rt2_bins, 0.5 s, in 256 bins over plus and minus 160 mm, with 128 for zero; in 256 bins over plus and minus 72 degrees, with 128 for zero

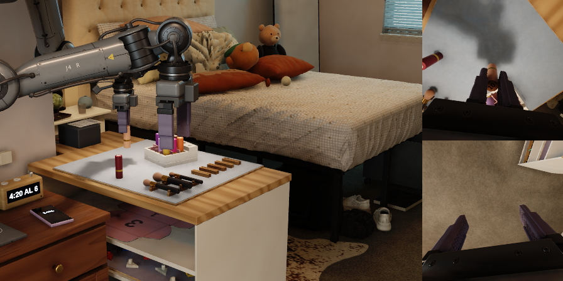R 500 7 1118, 0 0 -100, 0 100 0, 94. L 67 710 933, 0 0 -100, -14 99 0, 21. Base. Camera 928 -1193 1460, -27 93 -27, 96 28 0

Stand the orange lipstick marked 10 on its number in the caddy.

0 128 128 128 128 128 128 0 190 163 155 128 128 129 218 128 128 128
